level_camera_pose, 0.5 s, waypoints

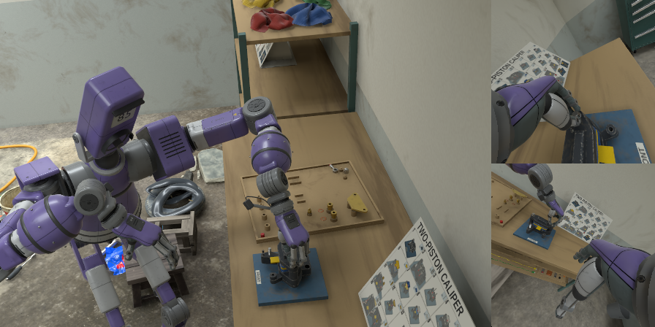R -298 925 1004, 1 100 0, 99 -1 -14, 96, tips 15 -12 123, 21 106 124, 4 106 125, -13 107 122. L 50 1073 1119, 3 100 -6, -48 7 88, 9, tips 15 -33 125, 24 -57 126, 6 -58 126, -10 -40 66. Base. Camera 2014, -4 55 83, 100 7 0
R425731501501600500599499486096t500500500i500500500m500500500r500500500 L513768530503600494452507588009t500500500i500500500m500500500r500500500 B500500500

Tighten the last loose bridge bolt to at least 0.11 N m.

L513768530503600494453506588000t503475490i497513495m499511494r500500497
